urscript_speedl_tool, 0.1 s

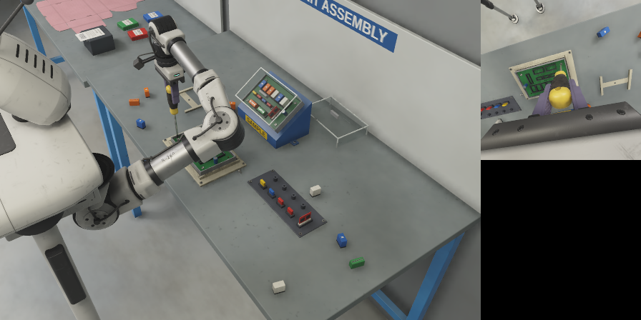R -219 843 1206, 1 100 0, -51 0 86, 31. Base. Camera 1044, -1 68 74, 100 1 0

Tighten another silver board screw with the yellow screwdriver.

speedl(in_tool([0.000, 0.005, 0.008, -0.04, -0.01, -2.25]), a=5)
rq_move(204)
set_base([0.000, 0.000, 0.00])
